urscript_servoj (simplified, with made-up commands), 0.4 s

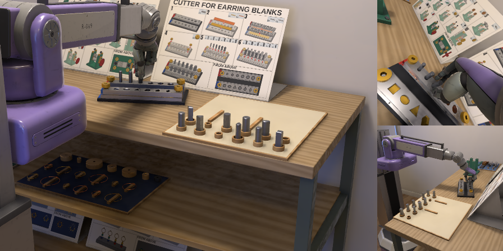R joints -4 82 119 21 -52 -39, 723 116 65, -1 -2 -100, 82 56 -3, 20, tips 15 30 122, 24 65 123, 6 65 123, -9 32 78, -18 32 69. Torso joints 702. Base. Camera -864 -854 626, 83 42 -37, 45 -89 1
servoj([-0.0750, 1.4321, 0.119, 0.3686, -0.9072, -0.6797])
rq_move(201)
set_thumb([0.015, 0.030, 0.122])
set_index([0.024, 0.065, 0.123])
set_middle([0.006, 0.065, 0.123])
set_ring([-0.009, 0.032, 0.078])
set_little([-0.018, 0.032, 0.069])
set_torso([0.702])
set_base([0.000, 0.000, 0.0000])

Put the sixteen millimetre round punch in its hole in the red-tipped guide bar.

servoj([-0.0745, 1.4426, 0.118, 0.3658, -0.9172, -0.6755])
rq_move(187)
set_thumb([0.015, 0.027, 0.122])
set_index([0.024, 0.067, 0.123])
set_middle([0.006, 0.068, 0.123])
set_ring([-0.009, 0.031, 0.078])
set_little([-0.018, 0.033, 0.070])
